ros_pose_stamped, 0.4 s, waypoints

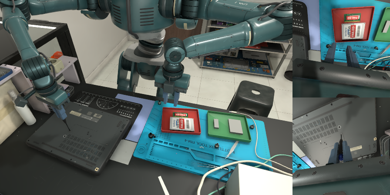R 501 -147 126, -2 0 -100, -15 -99 0, 10. L 328 224 151, -1 0 -100, 4 100 0, 28. Base. Camera 824 327 625, -69 -28 -67, -35 94 -3
right_pose: {position: {x: 0.5013, y: -0.1473, z: 0.1262}, orientation: {x: 0.997, y: -0.074, z: -0.011, w: 0.001}}
right_gripper: {position: 0.0099}
left_pose: {position: {x: 0.3282, y: 0.2243, z: 0.1507}, orientation: {x: -0.021, y: -1.000, z: -0.002, w: 0.007}}
left_gripper: {position: 0.0280}
base: {forward: 0.0000, left: 0.0000, turn_left: 0.000}

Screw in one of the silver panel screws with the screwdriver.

right_pose: {position: {x: 0.5013, y: -0.1473, z: 0.1222}, orientation: {x: 0.846, y: -0.532, z: -0.008, w: 0.004}}
right_gripper: {position: 0.0000}
left_pose: {position: {x: 0.3287, y: 0.2244, z: 0.1501}, orientation: {x: -0.021, y: -1.000, z: -0.002, w: 0.008}}
base: {forward: 0.0000, left: -0.0001, turn_left: 0.000}
